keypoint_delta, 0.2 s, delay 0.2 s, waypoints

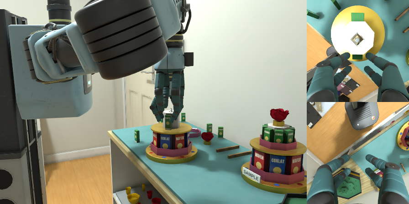R 39 121 624, 0 100 0, 22 0 98, 35, tips 19 -26 131, 19 25 131, -19 26 131, -19 -26 131. L 45 225 934, 0 100 4, 93 1 -36, 34, tips 18 25 131, 19 -25 131, -19 -23 131, -19 23 131. Base. Camera 398, 0 18 98, 100 2 0

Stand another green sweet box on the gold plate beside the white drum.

R499500501501500495503500503t500502500i500500500m500500500r500501500 L500500500504500499495500502t500500500i500499500m500499500r500502500 B500500500
